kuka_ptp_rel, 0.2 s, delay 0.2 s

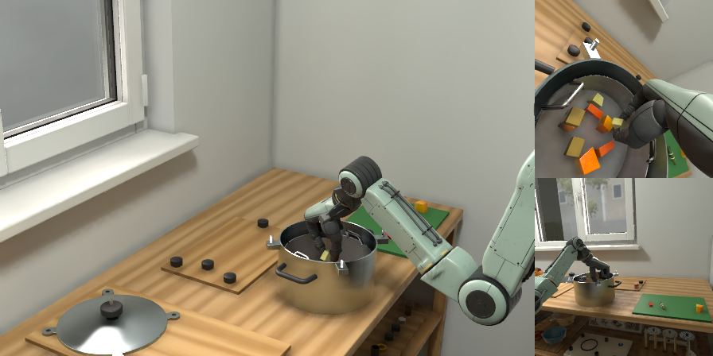R joints -12 8 118 -20 -93 7, 580 36 859, -5 -20 -98, 99 -12 -2, 9, tips 20 35 149, 21 71 151, 8 54 76, -14 51 68. Torso joints 604. Base. Camera -448 1210 1662, 67 -64 -37, -68 -73 2

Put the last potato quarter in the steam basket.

PTP_REL {A1 0.00, A2 -0.08, A3 -0.10, A4 0.01, A5 0.17, A6 0.05}
GRIP(8.6)
SET_thumb({thumb_x -1.2, thumb_y -4.0, thumb_z 1.1})
SET_index({index_x 0.7, index_y 4.5, index_z 1.3})
SET_middle({middle_x 0.0, middle_y 0.8, middle_z -1.8})
SET_ring({ring_x 0.0, ring_y 1.1, ring_z -2.7})
